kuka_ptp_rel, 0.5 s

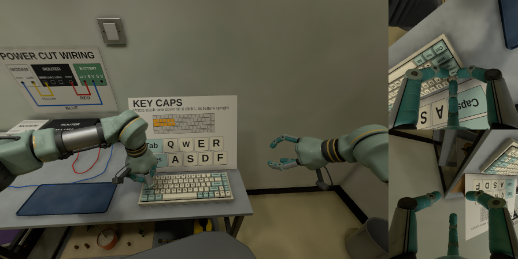R joints -14 59 40 134 109 -98 -7, 396 -406 130, 65 27 -71, 26 80 54, 56, tips 0 -36 147, 31 18 147, -31 18 146. L joints 89 19 -93 97 -124 103 123, 487 38 45, 1 -2 -100, 23 97 -2, 19, tips 0 17 136, 15 -9 136, -15 -9 136. Torso joints 264. Base. Camera 109 -27 534, 77 -22 -60, -28 -96 0

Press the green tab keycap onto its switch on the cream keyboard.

R: PTP_REL {A1 0.05, A2 -0.04, A3 -0.08, A4 -0.16, A5 -0.01, A6 0.02, A7 -0.15}
R: GRIP(55.7)
L: PTP_REL {A1 -6.70, A2 11.69, A3 16.37, A4 20.22, A5 0.16, A6 -11.47, A7 12.69}
L: GRIP(59.1)
L: SET_thumb({thumb_x 0.0, thumb_y 9.0, thumb_z 0.3})
L: SET_index({index_x 6.2, index_y -4.1, index_z 1.1})
L: SET_middle({middle_x -5.1, middle_y -3.3, middle_z 0.8})
